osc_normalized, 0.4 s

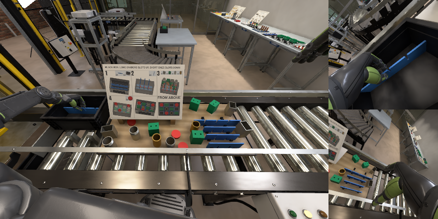R 404 -292 436, 0 0 -100, 100 0 0, 96, tips 15 -12 123, 21 106 124, 4 106 125, -13 107 122, -28 104 102. L 492 629 43, 1 -2 -100, -100 -4 -1, 0, tips 15 -38 125, 24 -55 125, 6 -53 125, -10 -43 56, -22 -41 51. Base. Head 10 47. Camera 101 16 558, 67 12 -73, 17 -98 0

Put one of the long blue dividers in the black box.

[0.000, 0.000, 0.000, 0.000, 0.000, 0.000, -1.00, 0.000, 0.000, 0.000, 0.000, 0.000, 0.000, 0.000, 0.000, 0.000, 0.000, 0.000, 0.000, 0.000, 0.000, 0.000, -0.002, -0.013, 0.005, 0.000, 0.000, 0.000, 1.00, 0.000, 0.000, 0.000, 0.000, 0.000, 0.000, 0.000, 0.000, 0.000, 0.000, 0.000, 0.000, 0.000, 0.000, 0.000, 0.000, 0.000, 0.000, 0.000, 0.000]
